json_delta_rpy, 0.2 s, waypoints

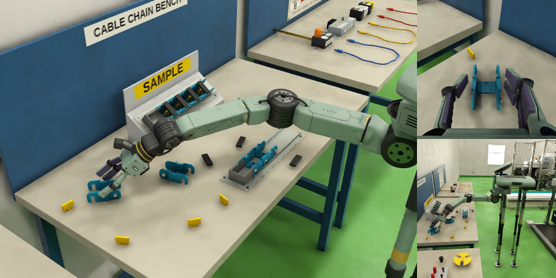R 790 648 44, 44 65 -62, 82 -57 -1, 74. Base. Camera -205 1179 930, 60 -57 -56, -69 -72 0

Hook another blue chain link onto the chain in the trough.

{"arm": {"position": {"x": -0.1, "y": 1.6, "z": -5.8}, "rotation": {"roll": 0.1, "pitch": 0.0, "yaw": 0.0}}}
